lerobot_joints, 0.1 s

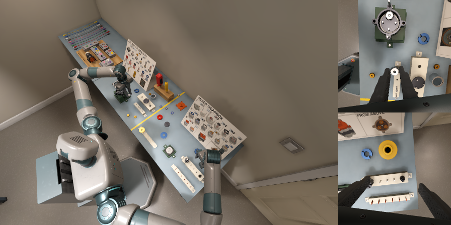R joints 102 43 -90 101 -80 96 -121, 602 -239 153, 0 0 -100, 0 -100 0, 128. L joints 72 96 -55 128 -78 102 -28, 353 509 145, 0 -1 -100, 89 46 0, 23. Torso joints 640. Base. Camera 345 -317 1173, 20 45 -87, 91 -42 -1
{"right_j1.pos": 101.7, "right_j2.pos": 43.2, "right_j3.pos": -90.3, "right_j4.pos": 101.3, "right_j5.pos": -80.0, "right_j6.pos": 95.8, "right_j7.pos": -121.3, "right_grip.pos": 100, "left_j1.pos": 72.2, "left_j2.pos": 95.6, "left_j3.pos": -55.2, "left_j4.pos": 128.3, "left_j5.pos": -77.7, "left_j6.pos": 102.0, "left_j7.pos": -28.1, "left_grip.pos": 18, "t1.pos": 639.6, "forward.pos": 0.0, "left.pos": 0.0, "turn_left.pos": 0.0}

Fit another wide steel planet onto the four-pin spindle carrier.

{"right_j1.pos": 101.7, "right_j2.pos": 43.2, "right_j3.pos": -90.3, "right_j4.pos": 101.3, "right_j5.pos": -80.1, "right_j6.pos": 95.8, "right_j7.pos": -121.3, "right_grip.pos": 100, "left_j1.pos": 75.5, "left_j2.pos": 103.3, "left_j3.pos": -58.7, "left_j4.pos": 123.3, "left_j5.pos": -77.6, "left_j6.pos": 102.7, "left_j7.pos": -42.4, "left_grip.pos": 0, "t1.pos": 640.2, "forward.pos": 0.0, "left.pos": 0.0, "turn_left.pos": 0.0}
